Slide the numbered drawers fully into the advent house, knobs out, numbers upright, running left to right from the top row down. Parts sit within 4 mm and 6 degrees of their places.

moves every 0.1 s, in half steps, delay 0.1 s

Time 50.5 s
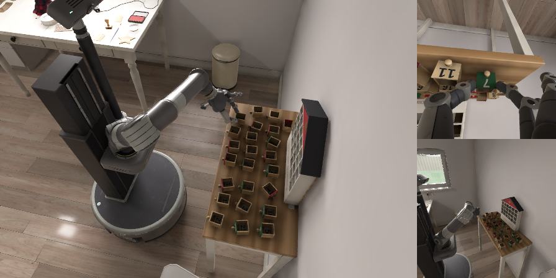C554 R528748467565576497510496599041t500466676i530613666m500530678r470615665e441674383

R525440480500498500500e484496491
R543450466500496500500e488504485
R555452453499496498500e493510481
R560448449499496498500e496514482
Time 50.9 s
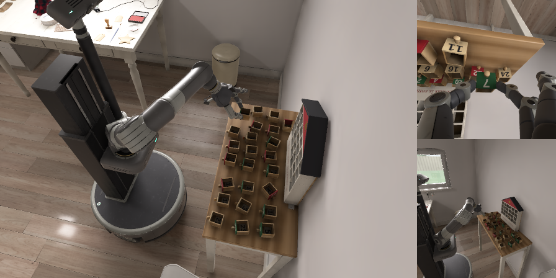C554 R534735463564577498508496600041t500466676i530609669m500530678r470609669e438674381

R562448448499494498500e499512485
R564448447499494496500e502510489
R564446447499494496500e506510492
R563448445e511510496
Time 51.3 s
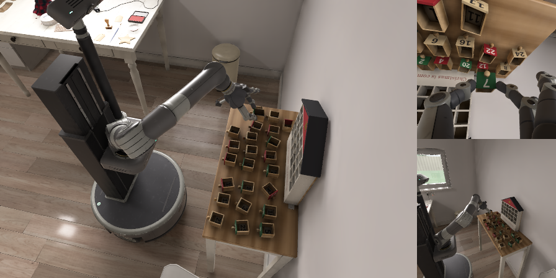C554 R548724451565576500504496600041t500466676i530609669m500530678r470609669e437677377

R563448445499496498500
R564448447499494496500
R561450451499494496500
R557456456
